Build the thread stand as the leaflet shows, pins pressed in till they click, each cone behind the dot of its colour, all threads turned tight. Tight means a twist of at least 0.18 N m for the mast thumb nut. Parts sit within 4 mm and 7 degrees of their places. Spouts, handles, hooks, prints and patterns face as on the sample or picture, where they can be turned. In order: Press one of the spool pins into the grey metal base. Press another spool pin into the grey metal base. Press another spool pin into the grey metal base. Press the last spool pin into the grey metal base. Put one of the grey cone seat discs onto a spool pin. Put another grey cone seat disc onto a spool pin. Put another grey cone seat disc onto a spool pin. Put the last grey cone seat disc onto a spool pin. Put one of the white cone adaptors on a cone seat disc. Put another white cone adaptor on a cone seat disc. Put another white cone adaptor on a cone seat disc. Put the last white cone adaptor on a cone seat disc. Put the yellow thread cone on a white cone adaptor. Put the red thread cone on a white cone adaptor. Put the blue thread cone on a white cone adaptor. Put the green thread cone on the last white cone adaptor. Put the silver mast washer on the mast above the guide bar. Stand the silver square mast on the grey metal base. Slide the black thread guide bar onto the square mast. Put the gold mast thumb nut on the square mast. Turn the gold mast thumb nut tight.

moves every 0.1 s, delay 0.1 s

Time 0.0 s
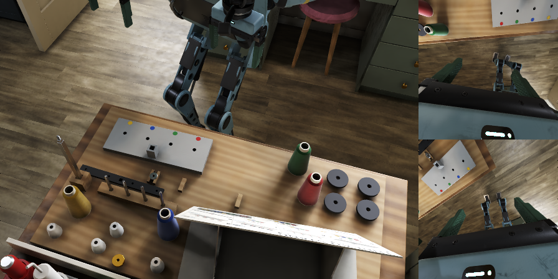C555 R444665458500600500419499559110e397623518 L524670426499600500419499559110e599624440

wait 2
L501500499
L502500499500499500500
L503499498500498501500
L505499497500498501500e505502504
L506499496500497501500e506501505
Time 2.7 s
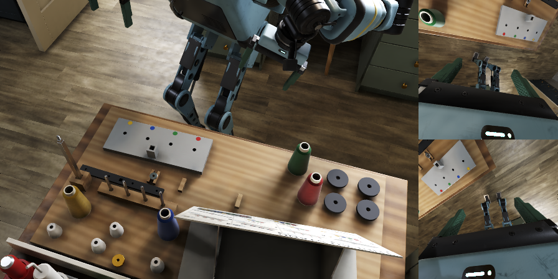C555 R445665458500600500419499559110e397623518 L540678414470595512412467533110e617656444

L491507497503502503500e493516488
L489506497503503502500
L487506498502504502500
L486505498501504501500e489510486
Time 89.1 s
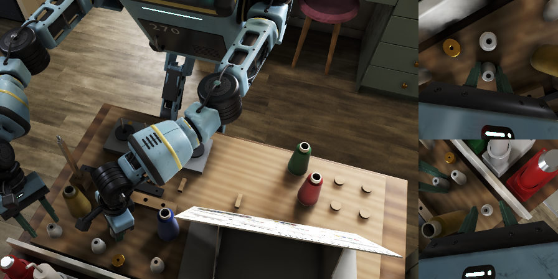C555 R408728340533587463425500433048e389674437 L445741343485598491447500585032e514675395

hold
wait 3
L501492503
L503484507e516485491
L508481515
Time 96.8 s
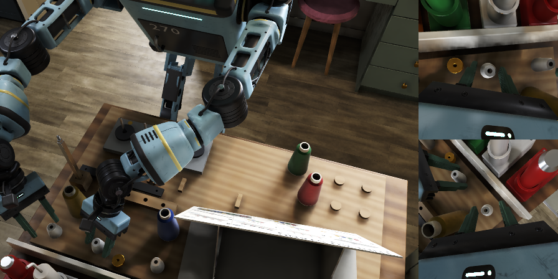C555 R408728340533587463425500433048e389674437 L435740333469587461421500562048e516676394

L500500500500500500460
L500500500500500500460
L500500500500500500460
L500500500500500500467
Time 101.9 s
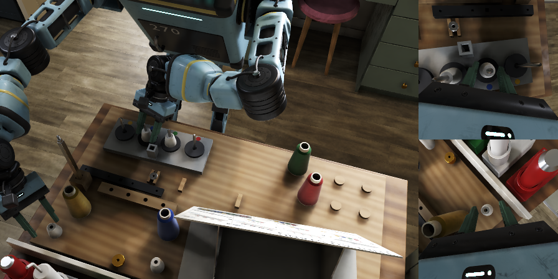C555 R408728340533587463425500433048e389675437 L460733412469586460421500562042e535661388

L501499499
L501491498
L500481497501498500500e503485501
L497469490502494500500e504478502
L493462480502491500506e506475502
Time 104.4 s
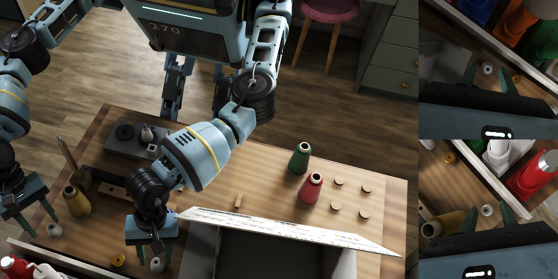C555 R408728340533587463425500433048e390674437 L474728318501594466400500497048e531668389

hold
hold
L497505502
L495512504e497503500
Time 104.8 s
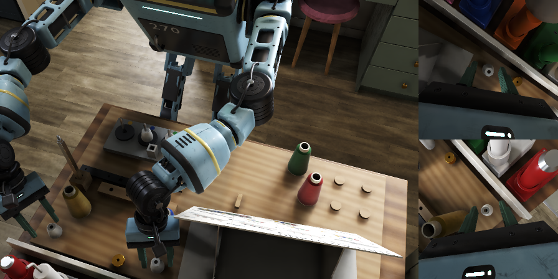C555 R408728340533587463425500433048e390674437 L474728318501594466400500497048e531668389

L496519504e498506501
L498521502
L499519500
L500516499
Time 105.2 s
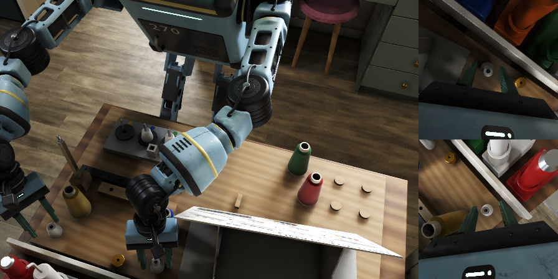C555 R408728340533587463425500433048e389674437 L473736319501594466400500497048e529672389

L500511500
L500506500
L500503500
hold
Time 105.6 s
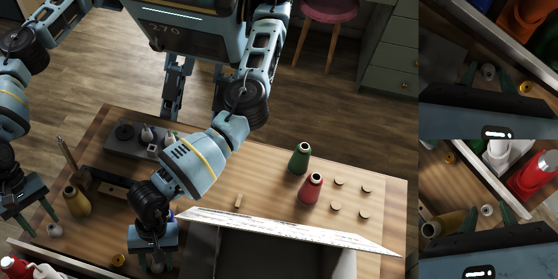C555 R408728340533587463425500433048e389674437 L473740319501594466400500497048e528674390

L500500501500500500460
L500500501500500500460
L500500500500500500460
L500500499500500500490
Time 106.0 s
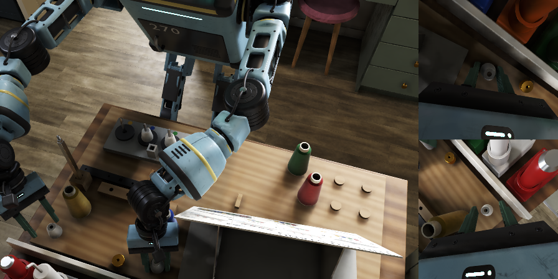C555 R408728340533587463425500433048e389674437 L473740319501594466400500497033e528674390

L500500500500500500490
L500500500500500501490
hold
hold
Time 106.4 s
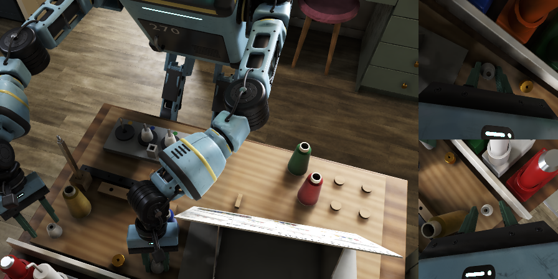C555 R408728340533587463425500433048e389674437 L473740319501594466400500497032e529674390

hold
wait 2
L500492500
L500482500
L499469502
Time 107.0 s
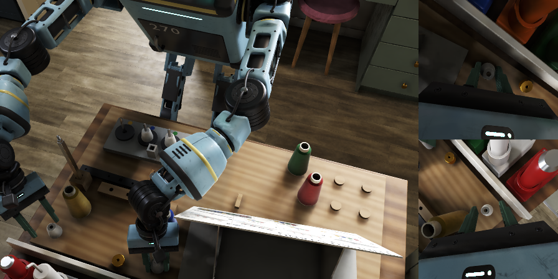C555 R408728340533587463425500433048e389674437 L473738319501594466400500497032e530672389

L499459505
L497454510e509470497
L495455516
L491460526
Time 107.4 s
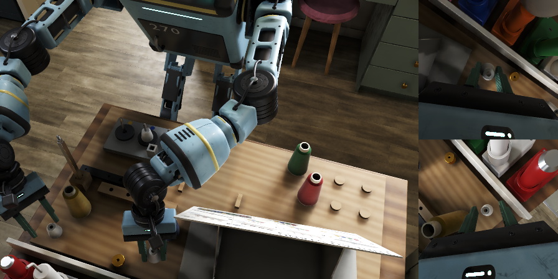C555 R408728340533587463425500433048e389674437 L472720322501594465400500497032e534660388

L489469535
L487480543
L487490547e507486500
L488498549501500500500e506488501
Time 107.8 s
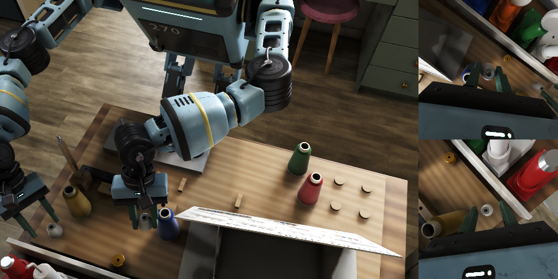C555 R408728340533587463425500433048e389675437 L467708339501594465400500497032e540652388

L491501551
L497503551
L503505551
L511504549e514496500
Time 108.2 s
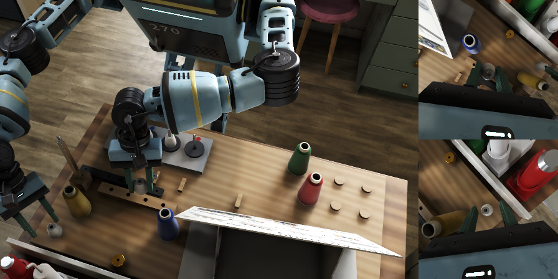C555 R408728340533587463425500433048e389674437 L465708361501594465400500497032e544650388

L518503546502499500500e516493501
L525503543
L531504541501500499500
L534502539
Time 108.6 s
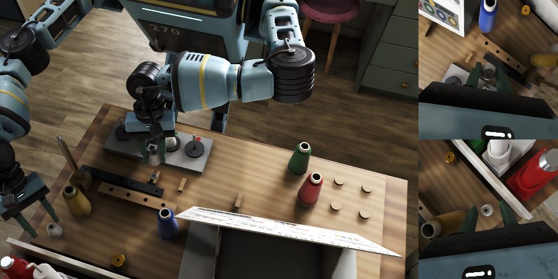C555 R408728340533587463425500433048e389675437 L475710380501594465400499496032e553647388

L535503537
L533504534e523496504
L529505530
L521507522
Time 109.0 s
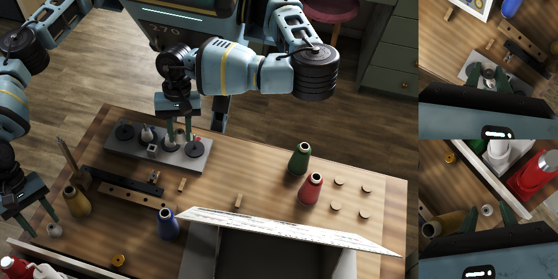C555 R408728340533587463425500433048e389675437 L490711395501594465400500497032e564646389

L513509513
L505506505
L501502501501500500500
hold
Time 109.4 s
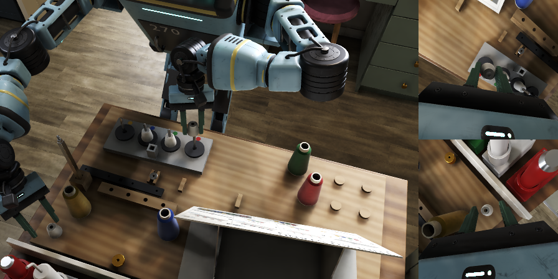C555 R408728340533587463425500433048e389675437 L495713400501594465400500496032e566648389

hold
L500505500
L500510500
L500510500
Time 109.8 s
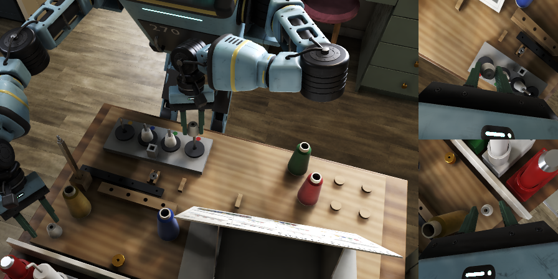C555 R408728340533587463425500433048e389675437 L495715400501594466400500496032e566649389

L500509500
L501510500
L501513500
L500519500
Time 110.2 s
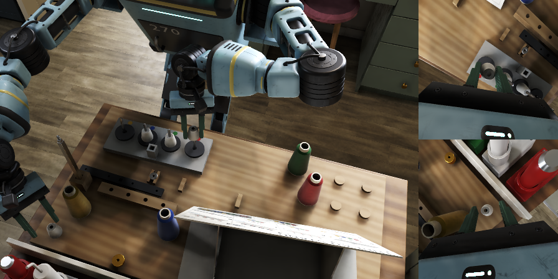C555 R408728340533587463425500433048e389675437 L495720400501594466400500496032e565652389

L500525500
L501526500e496512498
L501523500
L500517500
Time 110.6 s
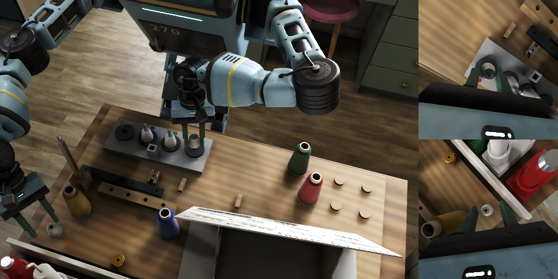C555 R408728340533587463425500433048e389674437 L495730400501594466400500497032e564658388

L500511500
L500504499
hold
hold
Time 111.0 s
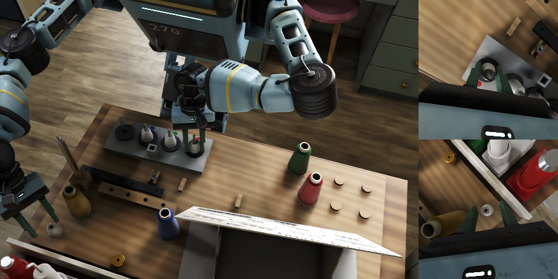C555 R408728340533587463425500433048e389675437 L495734400501594466400500497032e563660387

R500498504500495500500 L500501500500500500510
R501497508500489500500 L500500500
R501500509500488500500 L501492500
R501503509500490500500 L501482500
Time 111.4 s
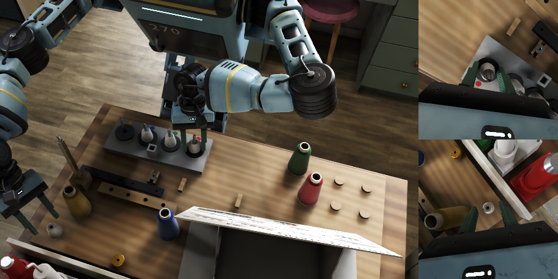C555 R408728342538587467434500425048e389675438 L495732400501594466400500496042e564659387

R500502506500494500500 L500469500501501500500
L500459499502502500500
Re501500500 L507455497503503500500e519472509
L516459494504505499500
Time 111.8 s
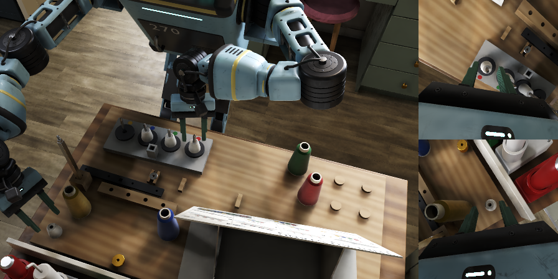C555 R408728344539587469438500421048e388675438 L497716399500595469400500499042e569650390

L529471488506506499500
L540483483507506500503
L545492480506506500500
L546497479505505499500e551509528
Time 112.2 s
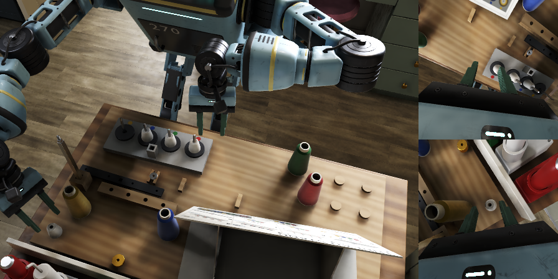C555 R408728344539587469438500421048e388675438 L513707392499597478400501509045e592649399

L545500480504505499500e543509529
L545499480504505499500
L546499480505505499500
L547500479505505499500
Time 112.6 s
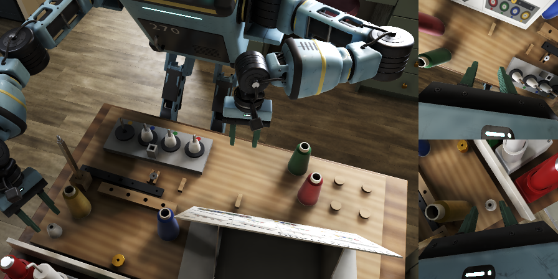C555 R408728344539587469438500421048e388675438 L533706383499599485401501516045e610654412

L546500479504505499500
L546499479504505499500
L547499479504505499500
L546500479504505499500
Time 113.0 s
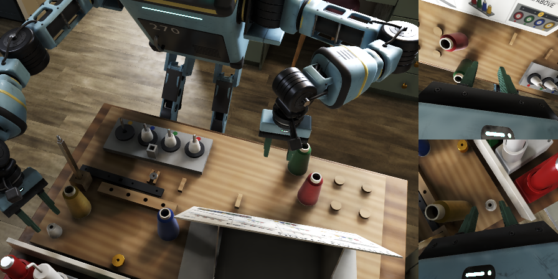C555 R408728344539587469438500421048e388675438 L556706372499600493403501524045e619659422

L544501480505505499500
L539502483504505499500
R500500500 L528505488503504499500
L517507492
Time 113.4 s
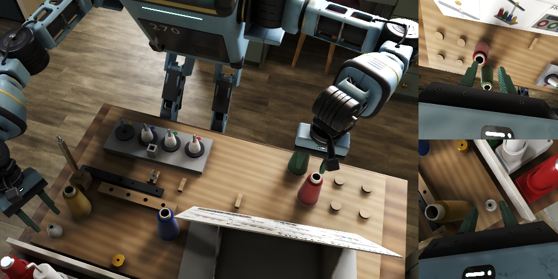C555 R408728344539587469438500421048e388675438 L570707365499600499405499530045e621661425

L507505496
L502502499
hold
hold
R503504497
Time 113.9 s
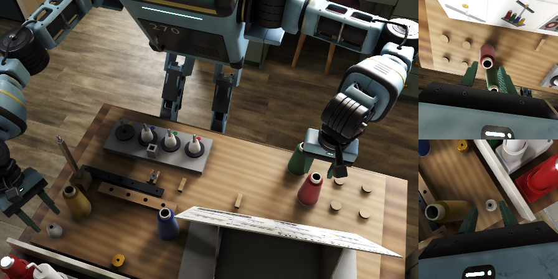C555 R408728344539587469438500421048e388675438 L572708364500600500405500530045e621661426

R505510494
R505517494
R503521496
R501520498
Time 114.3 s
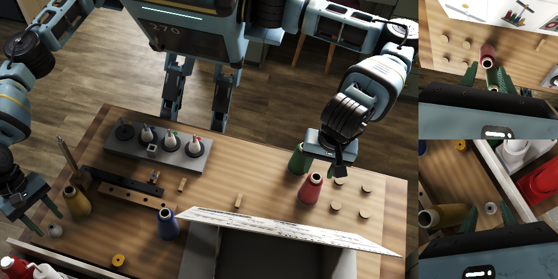C555 R410734342539587469438500421048e395678435 L572708364500600500405500530045e621661426

R500517500500500500500
R500511500
R500506500
hold
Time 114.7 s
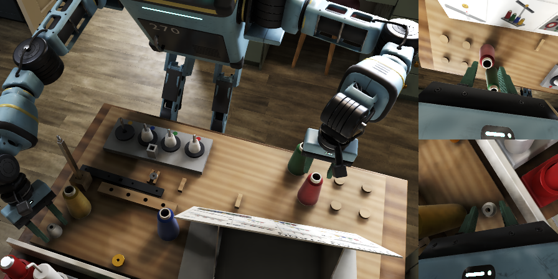C555 R410740341540587469438500421048e397681434 L572708364500600500405500530045e621661426

R500501500
hold
R500500500500500500460
R500500500500500500460
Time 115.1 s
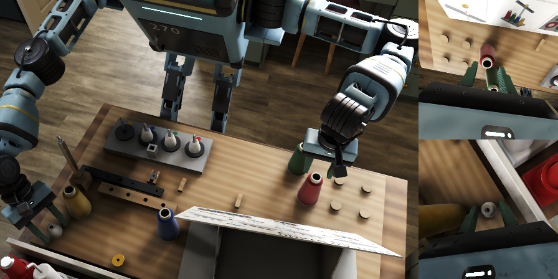C555 R410740342540587469438500421048e397681434 L572708364500600500405500530045e621661426

R500500500500500500460
R500500500500500500490
R500500500500500500490
R500500500500500500490
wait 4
R500491500
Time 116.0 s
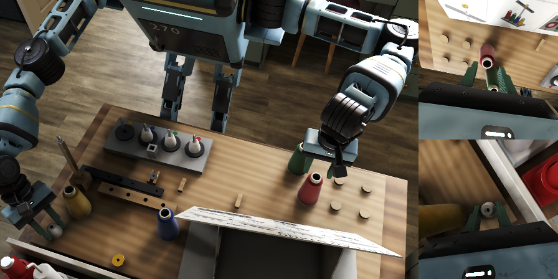C555 R410740342539587469438500421032e397681434 L572708364500600500405500530045e621661426

R500480501500499500500
R499467505500498500500
R499458510500498500500e471479512
R498457520500498500500e462478519 Le500497500
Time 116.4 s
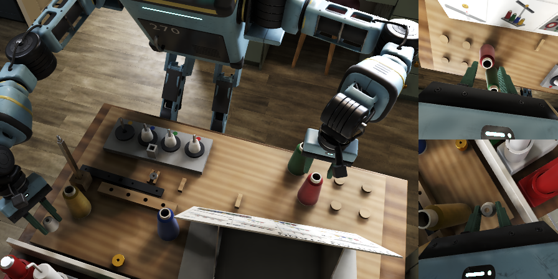C555 R410727344540587470440500420032e389675437 L572708364500600500405500530045e621661426

R497461530500497499500e458482526
R495471540500497499500e455487534 L500499500500501500500
R495481547501497500500
R496489552501497500500 L500500500
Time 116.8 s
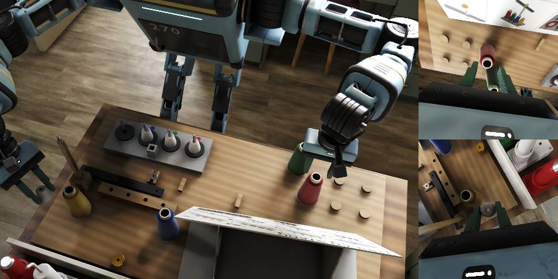C555 R408714360541587471443500418032e370669452 L572708364500600500405500531045e621661426

R497495553500497499500
R502499552500497499500e471498540
R509499551501497500500
R518499549501497500500
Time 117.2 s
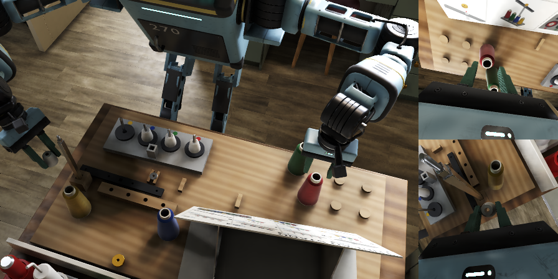C555 R410712383542587473446500416032e357668470 L572708365500600500405500531045e621661426

R525499546
R531499542500498500500
R537499538500497500500e496496509
R541499533501497499500
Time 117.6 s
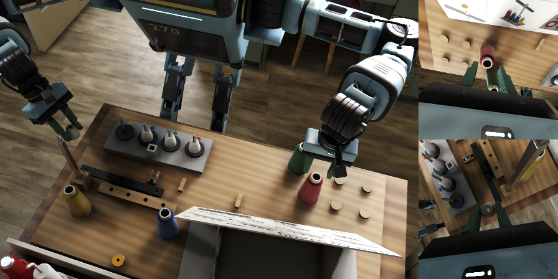C555 R424712402543587474449499414032e353667478 L572708365500600500405500531045e621661426

R542499530501497499500
R542500528
R538501526500498500500
R528504519500498500500
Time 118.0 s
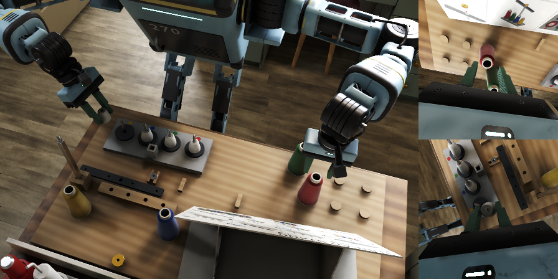C555 R441712415544587476452500412032e355667474 L572708364500600500405500531045e621661426

R517507512
R508506505e502499496
hold
R500499500500499500500
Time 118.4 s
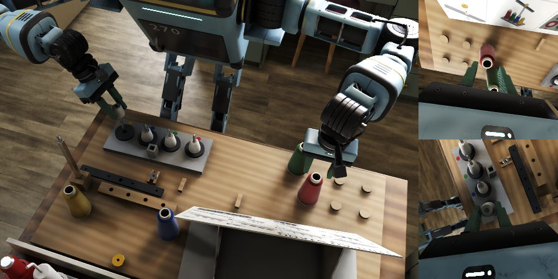C555 R446714418544586476453500412032e356667472 L572708364500600500405500531045e621661426

hold
hold
R500505499
R501510499
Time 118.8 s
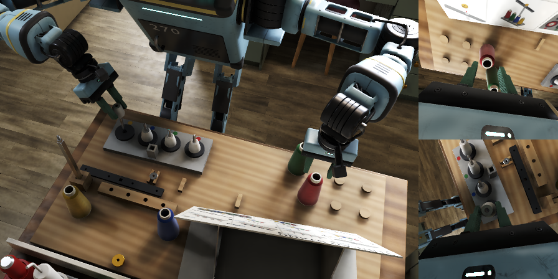C555 R446714418544587477453500412032e356667472 L572708364500600500405500531045e621661426

R501510500
R500509500
R500510500
R500513500
